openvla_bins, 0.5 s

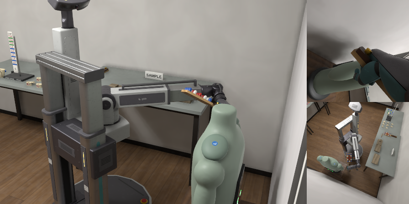R 388 110 1740, -29 90 -31, 60 -8 -80, 0, tips 17 47 112, 19 32 73, 5 28 75, -5 28 67, -13 24 79. Base. Camera 1673, 2 -92 -40

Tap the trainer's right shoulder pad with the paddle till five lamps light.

78 75 54 83 78 206 0 128 128 128 128 128 128 128 128 128 128 128 128 128 128 128 128 128 128
